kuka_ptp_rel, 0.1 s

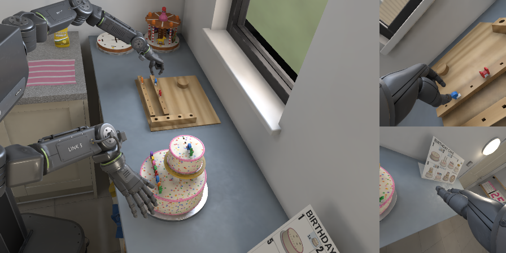R joints 110 39 -122 111 60 -73 105, 545 -178 1131, 0 0 -100, 90 -43 0, 26, tips 58 74 72, 27 109 92, 5 116 97, -17 109 93, -38 93 80. L joints 81 80 -120 61 110 -19 0, 453 665 983, 0 -1 -100, -91 -42 0, 10, tips 12 -23 105, 13 -56 105, 5 -36 62, -8 -34 56, -18 -33 50. Torso joints 882. Base. Camera 678 -719 1909, -1 75 -67, 98 12 12

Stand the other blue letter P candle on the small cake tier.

L: PTP_REL {A1 -0.16, A2 -0.06, A3 0.03, A4 -0.11, A5 0.34, A6 0.08, A7 -0.28}
L: GRIP(10.2)
